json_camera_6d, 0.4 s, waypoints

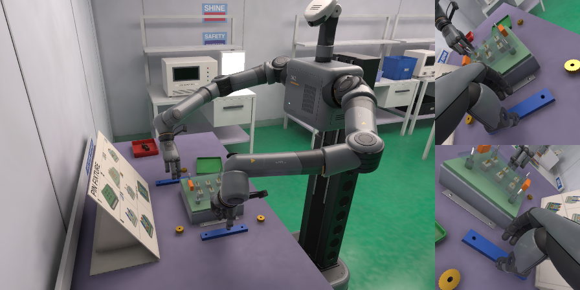R -178 117 1216, 0 90 44, 29 42 -86, 33, tips 16 22 124, 26 72 125, 6 72 125, -13 40 66. L 27 245 940, 0 90 43, 34 40 -85, 34, tips 16 -22 123, 26 -72 124, 6 -72 124, -13 -41 67. Camera 1521, 0 -90 -43
{"right": {"position": [-0.178, 0.117, 1.216], "rotation": [0.956, -0.126, 0.266, 0.294, 0.417, -0.860], "gripper": 0.033, "thumb": [0.016, 0.022, 0.124], "index": [0.026, 0.072, 0.125], "middle": [0.006, 0.072, 0.125], "ring": [-0.013, 0.040, 0.066]}, "left": {"position": [0.027, 0.245, 0.940], "rotation": [0.939, -0.147, 0.310, 0.343, 0.402, -0.849], "gripper": 0.034, "thumb": [0.016, -0.022, 0.123], "index": [0.026, -0.072, 0.124], "middle": [0.006, -0.072, 0.124], "ring": [-0.013, -0.041, 0.067]}}

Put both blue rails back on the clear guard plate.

{"right": {"position": [-0.178, 0.117, 1.216], "rotation": [0.956, -0.126, 0.266, 0.295, 0.416, -0.860], "gripper": 0.034, "thumb": [0.017, 0.022, 0.124], "index": [0.026, 0.072, 0.125], "middle": [0.006, 0.072, 0.125], "ring": [-0.013, 0.040, 0.065]}, "left": {"position": [0.027, 0.251, 0.938], "rotation": [0.953, -0.129, 0.273, 0.301, 0.400, -0.866], "gripper": 0.033, "thumb": [0.017, -0.022, 0.123], "index": [0.026, -0.071, 0.124], "middle": [0.006, -0.072, 0.124], "ring": [-0.013, -0.041, 0.067]}}
